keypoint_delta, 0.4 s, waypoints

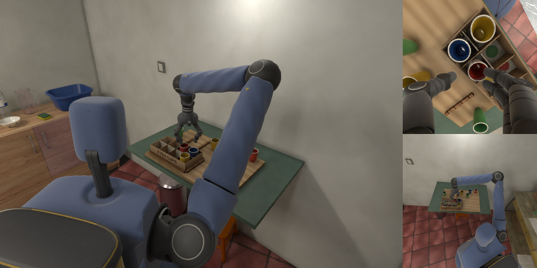R -61 676 1119, 0 100 0, -100 0 -9, 57, tips 0 -40 177, 15 39 178, -15 39 178. Camera 803, 1 49 87, 100 -2 0

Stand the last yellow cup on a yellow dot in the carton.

R653495561505500501496500500t500500500i500500500m500499500
